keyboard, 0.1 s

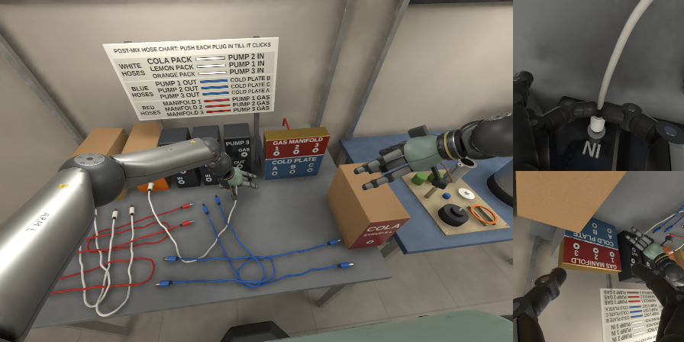R 331 406 404, -45 75 49, -74 0 -68, 75, tips 0 -47 145, 23 102 129, 0 46 146, -23 102 129. L -84 698 541, 15 93 33, -97 21 -13, 2, tips 0 11 128, 23 -79 145, 0 -8 131, -23 -83 143. Base. Camera 738, 0 74 67, 100 0 0

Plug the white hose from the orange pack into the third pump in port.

R> x1 L> a1 w4 x2 thumb 0 -2 -1 middle 0 3 -3
